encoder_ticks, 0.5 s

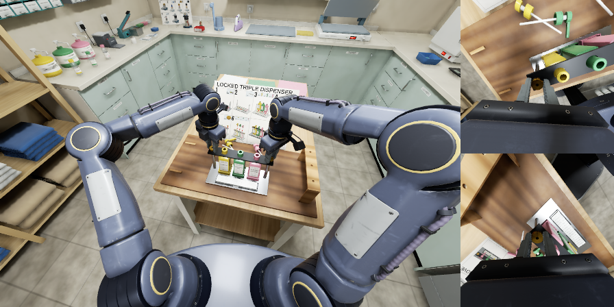R joints -25 24 -12 96 -16 66 163, 453 -151 170, -1 0 -100, -61 79 1, 23. L joints 15 55 69 82 -63 94 -163, 505 79 170, 0 0 -100, -63 -77 -1, 25. Torso joints 522. Base. Camera 51 1 672, 64 1 -77, 1 -100 0
1765,2325,1909,3141,1871,2800,3902,23,2224,2675,2832,2978,1329,3122,191,25,522,0,0,2048

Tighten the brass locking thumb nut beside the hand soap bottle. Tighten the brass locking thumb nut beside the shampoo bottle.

1767,2325,1912,3140,1870,2801,3893,37,2224,2673,2830,2979,1331,3121,200,37,522,0,0,2048
